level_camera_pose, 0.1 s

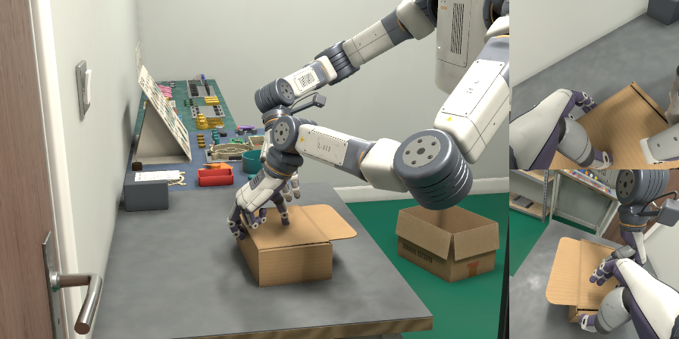R 77 460 1395, 20 98 -7, -16 -4 -99, 58, tips 14 12 125, 24 82 125, 5 88 127, -10 41 66, -21 39 60. L 5 503 1284, 19 95 26, 97 -22 9, 79, tips 15 1 124, 24 -93 125, 6 -93 126, -10 -40 66, -21 -39 60. Base. Camera 582, -1 28 96, 100 2 0
R519615599520598493484496401058t500500500i500500500m500500500r500500500l500500500 L501626571519595526597478509079t500500500i500500500m500500500r500500500l500500500 B500500500

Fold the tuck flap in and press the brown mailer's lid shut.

R532614594507599491512490401061t501497500i500502500m502497498 L502627571519595526597478509078t500499500i500500499
